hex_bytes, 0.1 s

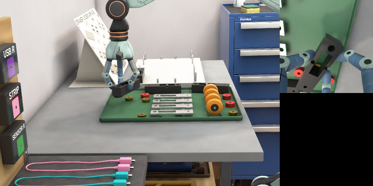R -79 400 1478, -1 100 0, -89 -1 46, 41, tips 0 -32 146, 23 14 146, -23 14 146. Base. Camera 1238, -1 28 96, 100 4 0

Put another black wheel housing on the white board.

72187278D8097FEA2FCFC80080080080C7F6803800800800800800800
